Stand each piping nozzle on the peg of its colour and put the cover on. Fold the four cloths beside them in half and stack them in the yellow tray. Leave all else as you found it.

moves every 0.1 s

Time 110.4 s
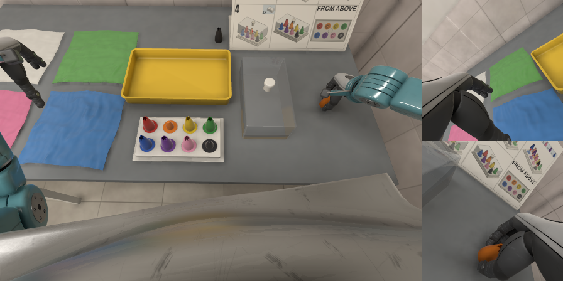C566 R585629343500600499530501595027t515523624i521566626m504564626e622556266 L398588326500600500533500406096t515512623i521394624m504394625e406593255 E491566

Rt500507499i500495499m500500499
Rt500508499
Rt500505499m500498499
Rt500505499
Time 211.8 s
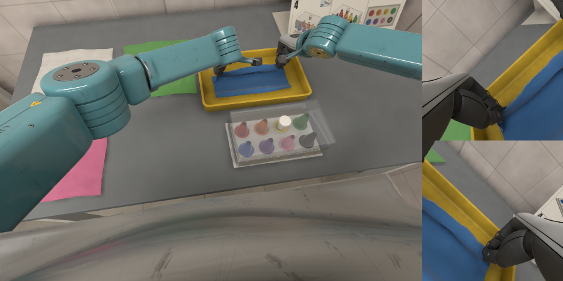C566 R551623375500600506486494599000t514542624i521546624m506552626e602554297 L501623368499600505514505401000t516461625i522450626m505456624e451559293 E491566

R500507503499500500500 L500506503499500500500
hold
hold
hold
R500500500
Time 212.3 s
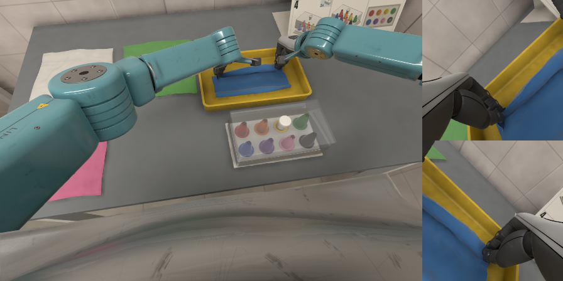C566 R551625376500600505486495599000t514542624i521546624m506552626e601555298 L501625369499600504514505401000t516461625i522450626m505456624e454559293 E491566

R500499500
R500496498 L500496498501500500500
R501491495501500500500 L501492494
R501486491502500501500 L501487491502500500500
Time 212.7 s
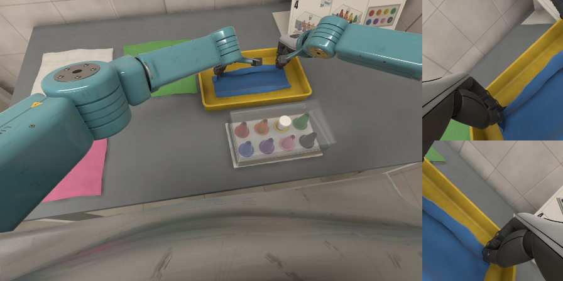C566 R551622375500600506486494599000t514542624i521546624m506552626e603554297 L501622367499600506514506401000t516461625i522450626m505456624e451559293 E491566

R501483489502500501500 L501483489503500500500
R502483488502500500500 L501482488
R502482488502500500500 L502483488502500501500
R502483486502500501500 L503484487503500501500e489493504
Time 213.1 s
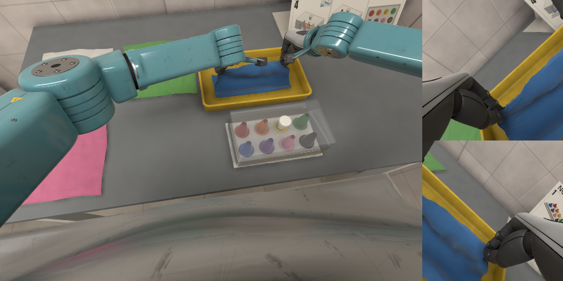C566 R552615370499600509486491599000t514542624i521546624m506552626e608552293 L502615362499599510514510402000t516462625i522450626m505456624e444558295 E491566

R502484485503500501500 L502485485503500501500
R502486484503500501500 L502486484502500500500
R502487484503500500500 L502486483503500500500
R503487483503500500500 L503487483503500501500
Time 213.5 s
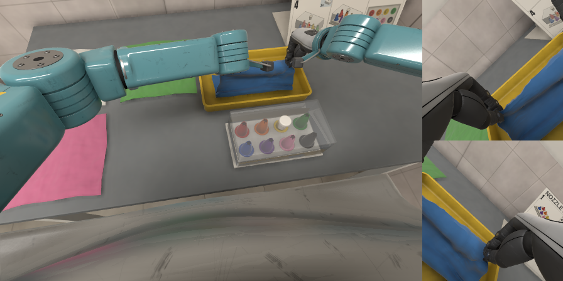C566 R553609363498599514486486598000t514542625i521546624m506552626e613549288 L503609356498599515514515402000t516462625i522450626m505456624e440556296 E491566

R503488482503500501500 L503489482503500501500
R503492481502500501500 L503492481
R502496480502500500500 L503496480502500500500
R502501482502500500500 L502502482
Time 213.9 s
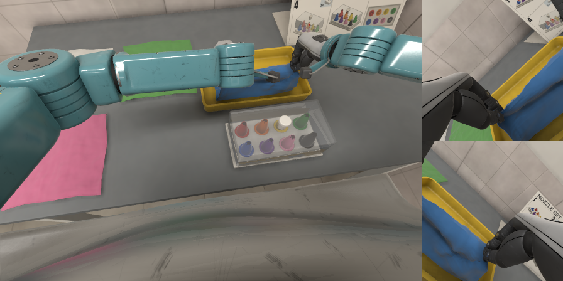C566 R554606356497598518486482597000t514542625i521546624m506552626e618547282 L504606349498598518514518403000t516462625i522450626m505456624e438556296 E491566

R502505485 L502506485501500501500e500513495
R502506489501500500500 L502506489501500501500e501513495
R501505493 L502504492
R500503496
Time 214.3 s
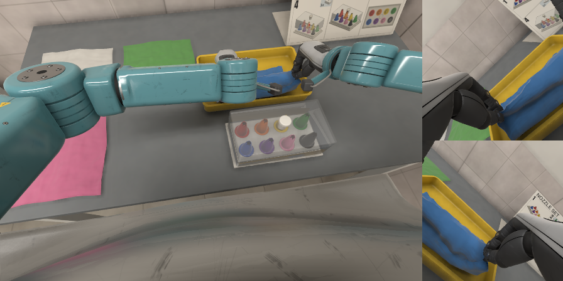C566 R555608351497598520486480597000t514542625i521546624m506552626e619547279 L505608343497598520514520403000t516462625i522450626m505456624e437560294 E491566

L500501499
hold
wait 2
R500501504e498497504 L499502504
R499503507499500500500 L499503508499499500500
